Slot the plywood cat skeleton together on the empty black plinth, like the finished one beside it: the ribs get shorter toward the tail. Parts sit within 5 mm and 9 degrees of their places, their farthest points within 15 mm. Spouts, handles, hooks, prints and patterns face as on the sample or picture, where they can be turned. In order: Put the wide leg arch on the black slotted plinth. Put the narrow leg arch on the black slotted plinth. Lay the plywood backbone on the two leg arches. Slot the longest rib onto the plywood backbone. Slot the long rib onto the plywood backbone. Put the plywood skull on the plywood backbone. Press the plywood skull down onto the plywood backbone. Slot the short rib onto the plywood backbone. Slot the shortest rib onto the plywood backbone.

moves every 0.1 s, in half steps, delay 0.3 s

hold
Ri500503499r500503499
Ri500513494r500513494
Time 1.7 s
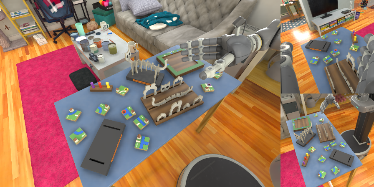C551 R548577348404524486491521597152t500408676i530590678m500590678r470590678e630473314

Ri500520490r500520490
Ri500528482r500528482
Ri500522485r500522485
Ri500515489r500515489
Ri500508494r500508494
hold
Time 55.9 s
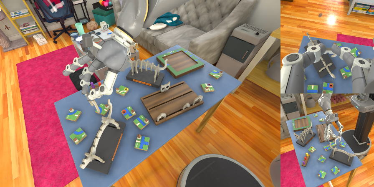C551 R458579315443564449431497572011t500485676i530606671m500519679r470606670e590497333

R484548442500464500500t500505498i500499500m500493497r500499501
R491568450500466500500t500506498i500497502m500491497r500497502
R498588462500470500500i500494503m500490497r500495503
R504596473499480502500t500507497i500493504m500489496r500495503
R506592487500488500500t500508497i500493504m500488496r500495503
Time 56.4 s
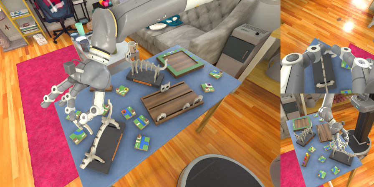C551 R452589298464564432410497544011t500485676i530606670m500519678r470607670e571512332

R505576496502494501500t500507497i500494503m500489496r500496502
R501556498t500504499i500497501m500493498
R501534498i500503498m500494498r500501499
R502512501i500507496r500504497
Ri500508496r500506497
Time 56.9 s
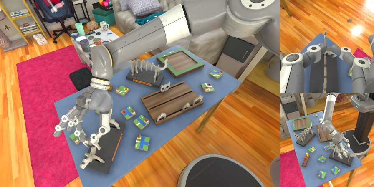C551 R453613293475564428405496530010t500485676i530597675m500519678r470600674e561530332

R500498500i500506497r500505497
hold
R503500500i500503499r500502499
R507502500500500497500
R507504500501500496500
R503508500
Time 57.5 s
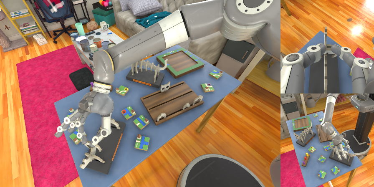C551 R453616293474564428405496530011t500485676i530605671m500519678r470605671e561532333

R500510500
R500510500i500501499m500494498r500500499
R500510500
R500510500
R500510500
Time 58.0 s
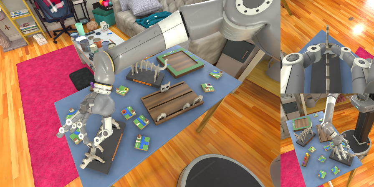C551 R454618293476565428405498530011t500485676i530607670m500519678r470607670e560532333

R500510500
R500510500
R500510500
R500510500
R500510500
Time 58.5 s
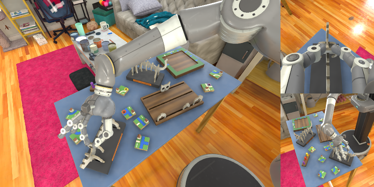C551 R454621293476565428405498530011t500485676i530608669m500519678r470607669e560534333

R500510500
R500510500
R500510500
R500514500t500505498i500498501m500493498r500499501
R500500500t500506497i500496502m500492497r500497502
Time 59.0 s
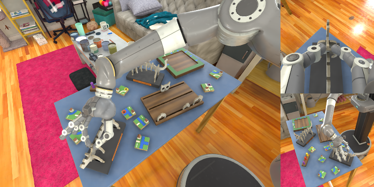C551 R454623293476565428405498530011t500485676i530608669m500519678r470607669e559536333

Ri500494504m500491497r500495503
Rt500506497i500492504r500493504
Ri500492504r500493504
Rt500506498i500495502r500493504
R500502500i500496502
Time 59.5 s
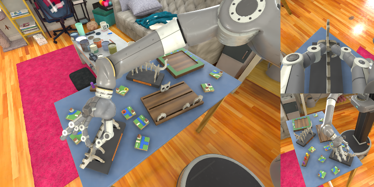C551 R454623293476565428405498530010t500485676i530605671m500519678r470605671e559536333

hold
Rt500503499i500499500m500496499r500500499
Rt500500499i500502499m500501500r500502499
Rt500498500i500502499m500502500
Rt500497500m500503500
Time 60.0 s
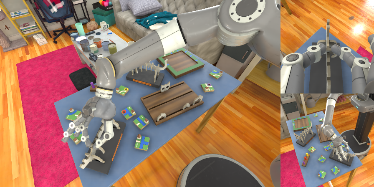C551 R454623293476565428405498530011t500485676i530596676m500519678r470596676e559536333

Rt500497500m500503500
Rt500497500
Rt500497500
hold
R502486501t500491501i500511494m500504500r500511494
R502464501500498500500t500490501i500519489r500516490
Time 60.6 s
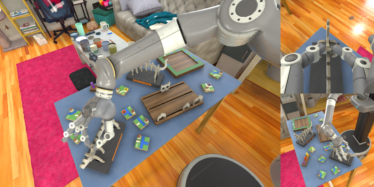C551 R454624293476565428405498530016t500483675i530598675m500523678r470598675e559536333

R516446509500490500500t500493501i500520488m500501500r500518488
R537442521500478500500t500498500i500515489m500498500r500515489
R560456537499470502500t500501500i500509492r500510492
R580476546499468502500i500505495r500507495
R591492552500470500500i500503497m500499500r500505497
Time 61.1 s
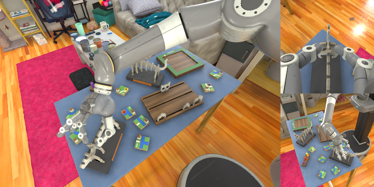C551 R456615294479565427403498525029t500474676i530617664m500526678r470614665e561530333

R595500552498474499500i500503498r500503498
R597506554498476499500r500501499
R596508555500478497500i500505496
R594508554500480497500i500505495r500503498
R595508552498482499500i500504496r500504496
